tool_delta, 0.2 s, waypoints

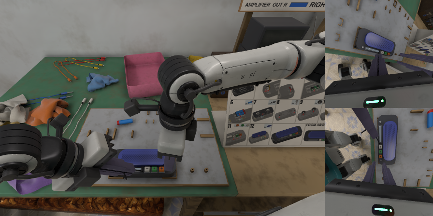R 20 404 201, -3 100 -3, 17 4 98, 26. L -92 422 185, 48 84 26, 74 -54 39, 2. Base. Head -19 45. Camera 526, 0 71 71, 100 0 0

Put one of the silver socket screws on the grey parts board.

R497505499496498500500 L500498502502500500498 B500500500
